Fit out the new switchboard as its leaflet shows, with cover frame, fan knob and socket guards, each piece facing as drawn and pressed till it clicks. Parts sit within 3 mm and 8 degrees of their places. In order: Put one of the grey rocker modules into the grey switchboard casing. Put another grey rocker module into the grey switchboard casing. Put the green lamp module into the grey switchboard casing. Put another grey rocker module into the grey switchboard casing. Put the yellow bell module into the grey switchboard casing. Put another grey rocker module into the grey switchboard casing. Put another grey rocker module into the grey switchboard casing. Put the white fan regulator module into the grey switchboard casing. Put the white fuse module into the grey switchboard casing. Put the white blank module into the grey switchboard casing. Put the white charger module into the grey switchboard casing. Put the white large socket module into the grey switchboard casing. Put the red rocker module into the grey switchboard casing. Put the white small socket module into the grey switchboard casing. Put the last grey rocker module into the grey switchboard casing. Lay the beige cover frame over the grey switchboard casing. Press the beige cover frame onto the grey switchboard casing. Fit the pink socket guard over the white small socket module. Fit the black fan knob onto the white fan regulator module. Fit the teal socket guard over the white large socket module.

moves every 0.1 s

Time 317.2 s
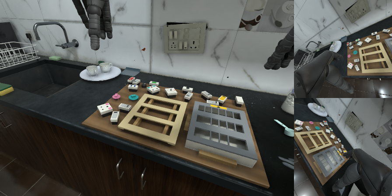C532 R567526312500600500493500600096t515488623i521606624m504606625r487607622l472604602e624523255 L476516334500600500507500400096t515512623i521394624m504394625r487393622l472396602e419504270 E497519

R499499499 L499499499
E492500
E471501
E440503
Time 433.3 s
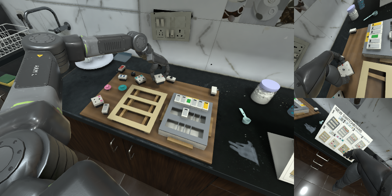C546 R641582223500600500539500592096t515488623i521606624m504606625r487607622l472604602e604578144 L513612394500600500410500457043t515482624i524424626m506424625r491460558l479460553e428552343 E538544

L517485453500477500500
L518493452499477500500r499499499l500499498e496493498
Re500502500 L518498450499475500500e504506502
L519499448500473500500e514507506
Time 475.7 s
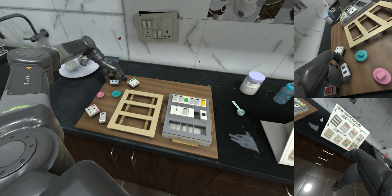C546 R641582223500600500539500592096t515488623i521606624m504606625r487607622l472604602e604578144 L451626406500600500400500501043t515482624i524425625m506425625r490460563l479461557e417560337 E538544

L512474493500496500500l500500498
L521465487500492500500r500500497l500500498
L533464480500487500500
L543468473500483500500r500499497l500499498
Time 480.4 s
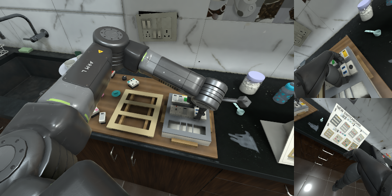C545 R640582223500600500539500592096t515488623i521606624m504606625r487607622l472604602e604578144 L550620347499600500479500402042t516482624i524425625m506425625r490457556l478458551e473551348 E538544

L499508501
L499508501
L498509501
L498511500
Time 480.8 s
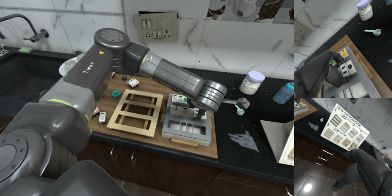C545 R640582223500600500539500592096t515488623i521606624m504606625r487607622l472604602e604578144 L550621347500600501478501402042t515483624i524426625m505426625r490457556l478458551e473552349 E538544

L498512501e504503499
L498514501
L499513500
L498515500
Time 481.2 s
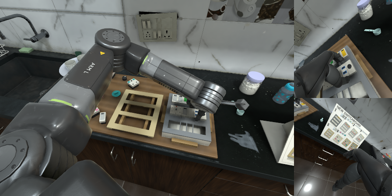C545 R641583223500600500539500592096t515488623i521606624m504606625r487607622l472604602e604578145 L551622347500600501479501402042t515483624i524426625m505426625r490457556l478458551e474553349 E538544

L498517500
L500501502500500500500
hold
L501501502
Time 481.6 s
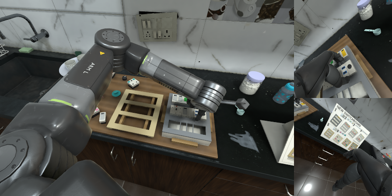C545 R641583223500600500539500592096t515488623i521606624m504606625r487607622l472604602e604578144 L551622347500600500479500402042t515483624i524426625m505426625r490457556l478458551e473553349 E538544

hold
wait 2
Lt502474494i499512498m500512497
L500500502t501491499i500504499m500504499
L500499502t500501500i500499500m500499500
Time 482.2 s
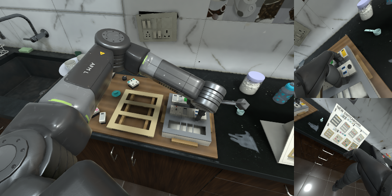C545 R641582223500600500539500592096t515488623i521606624m504606625r487607622l472604602e604578144 L551622347500600501479501402044t515484624i524426625m505426625r490457556l478458551e473553348 E538544

Lt500501500i500499500m500499500
Lt500501500i500498500m500498500
L500499501t500501500i500497500m500498500
L500494500t500504500i500494500m500494500r500501501l500501501
L499488501m500494500r500501502
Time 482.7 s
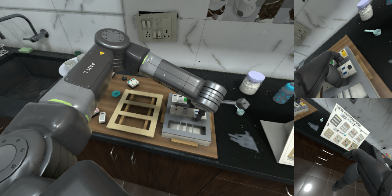C546 R640583223500600500539500592096t515488623i521606624m504606625r487607622l472604602e604578144 L551621347500600501479501402051t515488624i524422625m505423625r490457556l478459551e473552348 E538544

L495482504500498500500t501502500m501496500r500502506l501502505
L489481508500496500500t501500500r500501504l501501504
L481486516500493500500t500499500r500502507l501502504e483490502
L472495524499490500500l500500504e475495503
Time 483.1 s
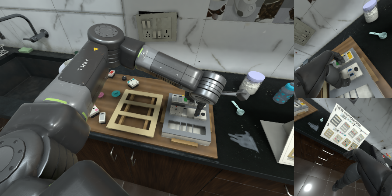C545 R640583223500600500539500592096t515488623i521606624m504606625r487607622l472604602e603578144 L547615350500600501484501401056t515489624i524419625m506419625r490459561l479461556e469549349 E538544

L462499532499485500500t500499500r500501504e468500503
L454500538500482500500l500500503e463502502
L450499541500481500500r500500501e461501500
L450500541500481501500e464500498
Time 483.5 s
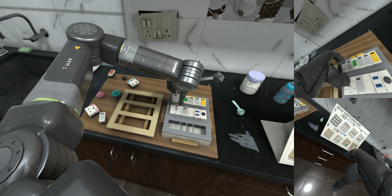C546 R640582223500600500539500592096t515488623i521606624m504606625r487607622l472604602e604578144 L529614364501600500507500400055t515489624i524419625m506419625r490460566l478461560e454549349 E538544

L450499542500480500500e465500497
Re500501500 L450500542500480500500e467501496
L449502542500480501500e469505495
L451497542500481500500e473501494
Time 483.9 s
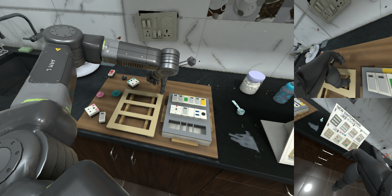C546 R641582223500600500539500592096t515488623i521606624m504606625r487607622l472604602e604578144 L509614381501600500535500406055t515489624i524419625m506419625r490460566l478461560e440549347 E538544

L450502542500481501500e476502494
L451500542500481500500e482501495
L454502539500482500500
L457505536500483500500
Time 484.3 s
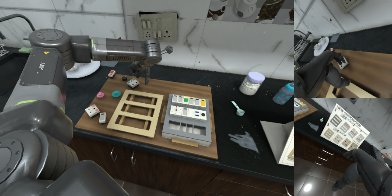C545 R641583223500600500539500592096t515488623i521606624m504606625r487607622l472604602e604578144 L489615397501600499559499419055t515489624i524419625m506419625r490460566l478461560e432551345 E538544

L466512528501487501500
L476517521501490501500
L486516512
L494511506500498500500
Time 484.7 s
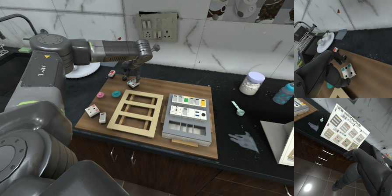C546 R641583223500600500539500592096t515488623i521606624m504606625r487607622l472604602e604578144 L477621406500600500570500428055t515489624i524419625m506419625r490460566l478461560e432554344 E538544

L498505501
L500502500
hold
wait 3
L501499500
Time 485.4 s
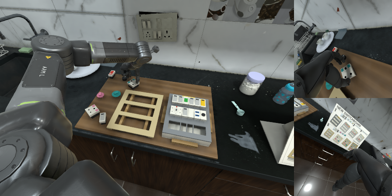C546 R641583223500600500539500592096t515488623i521606624m504606625r487607622l472604602e604578144 L477623406500600500570500429055t515489624i524419625m506419625r490460566l478461560e432555344 E538544

hold
hold
L500500500
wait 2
L500499499500499500500t500502500i500497500m500497500
L499500499
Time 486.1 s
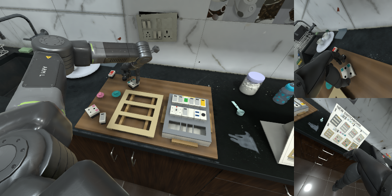C546 R641583223500600500539500592096t515488623i521606624m504606625r487607622l472604602e604578144 L477623406500600500571500429057t515489624i524417625m506417625r490460566l478461560e432555344 E538544

L499502499
L498505499501500500500
L498508499
L499510500
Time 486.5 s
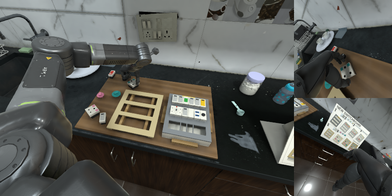C545 R641583223500600500539500592096t515488623i521606624m504606625r487607622l472604602e604578144 L477625405500600501571500429060t515490624i524416625m506416625r490460566l478461560e431555344 E538544

L500509501
L500507501
L500503500
hold
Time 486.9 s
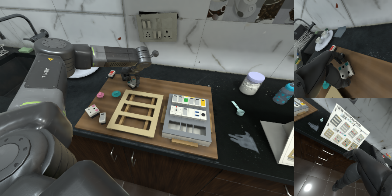C546 R641583223500600500539500592096t515488623i521606624m504606625r487607622l472604602e604578144 L477628405500600500571500429060t515490624i524416625m506416625r490460566l478461560e432557345 E538544

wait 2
Lt500494500i500506500m500505500
hold
Lt500494500
Lt500496500i500505500m500505500
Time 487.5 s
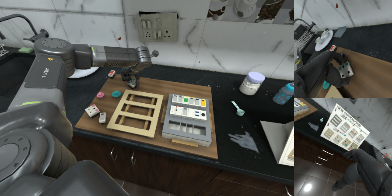C545 R641583223500600500539500592096t515488623i521606624m504606625r487607622l472604602e604578144 L477628405500600501571500429050t515485624i524422625m506420625r490460566l478461560e432556345 E538544

Lt500496500i500505500
Lt500501500m500504500
Lt500499500i500499500m500499500
Lt501491499i499503500m500503500r500500499l500499499
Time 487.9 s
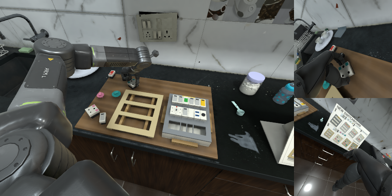C546 R641583223500600500539500592096t515488623i521606624m504606625r487607622l472604602e604578144 L477628406500600501571500429047t515485624i524424625m506423625r490460566l478461560e432556345 E538544

Lt501481497i499507499m500507498r500500497l501500497
Lt502477495i499512498m500511497l501499497
L500496500r500500497
L501490499t501478496i499513498m499512497r500500497l501500497
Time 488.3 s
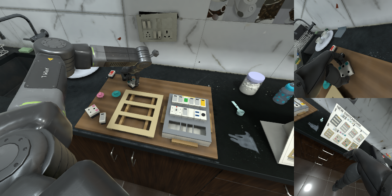C546 R641583223500600500539500592096t515488623i521606624m504606625r487607622l472604602e604578144 L477627405500600501571500429043t515482624i524424625m507424625r491460562l479460557e432556344 E538544

L506480494500502500500l500500498e497491499
L513469486500505500500t501478495r500500497l500500498e495487498
L522463476500509500500t502477495r500500497l500500498e496484498
L532462466499513500500
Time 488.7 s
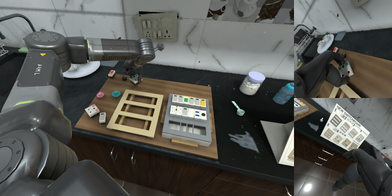C546 R641583223500600500539500592096t515488623i521606624m504606625r487607622l472604602e604578144 L484614399500600501564501423043t515483624i524425625m506425625r491460559l479460554e430552344 E538544

L539471458499516500500r499499498l500499498
L543483453500517500500
L544493452500518500500e517494505
L546498451499518500500r500499499l500499499e523494507
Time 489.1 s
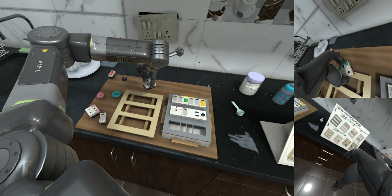C545 R641583223500600500539500592096t515488623i521606624m504606625r487607622l472604602e604578144 L502608380500600501543501410043t515483624i524425625m506425625r490459557l479459552e434549345 E538544

L546499452499518500500e528495508
L545500452499518501500e532495506
L545499451499518500500r500499499e536495506
L544500451499518500500e539496504
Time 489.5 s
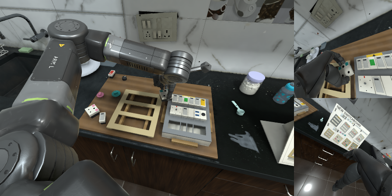C546 R641583223500600500539500592096t515488623i521606624m504606625r487607622l472604602e604578144 L520607360500600500519501402043t515483624i524425625m506425625r490458556l478459551e447546348 E538544

L545500451499518500500e542497503
L544500452499518500500e545498500
L544501452499518499500e546498498
L541504456500517499500e545500495
